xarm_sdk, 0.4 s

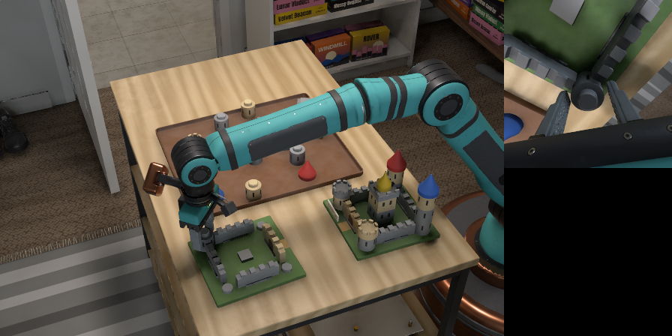R 960 37 44, 0 0 -100, 62 79 0, 52. Camera 1100 1084 1165, -18 -73 -66, -96 27 -4
arm.set_servo_cartesian([960.1, 37.1, 43.7, -179.9, 0.1, 141.9])
arm.set_gripper_position(404)

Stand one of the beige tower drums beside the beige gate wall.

arm.set_servo_cartesian([933.6, -8.7, 96.1, -179.9, 0.1, 141.6])
arm.set_gripper_position(435)
